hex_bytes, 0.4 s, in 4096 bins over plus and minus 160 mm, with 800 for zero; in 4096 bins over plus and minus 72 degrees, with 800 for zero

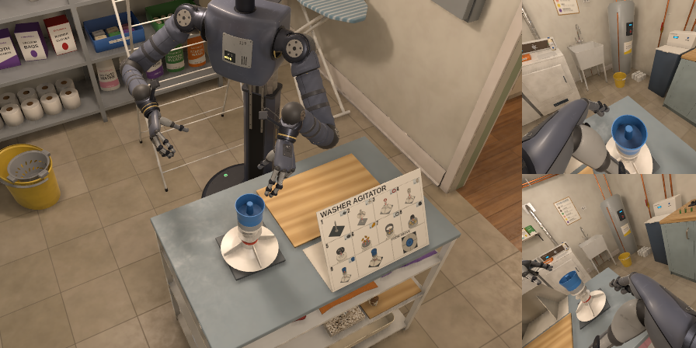R -266 1165 1233, 84 47 -27, -30 0 -95, 96, tips 15 -12 123, 21 106 124, 4 106 125, -13 107 122, -28 104 102. L 33 1124 1017, -48 87 -12, -23 0 97, 96, tips 16 12 123, 24 -106 124, 6 -106 125, -10 -41 62, -22 -39 56. Base. Camera 1455, 1 73 68, 100 -2 0

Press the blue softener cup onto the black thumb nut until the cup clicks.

80080080080080080000080080080080080080080080080080080080080080080068199263B80080080000080080080080080080080080080080180183280C80382C800800800
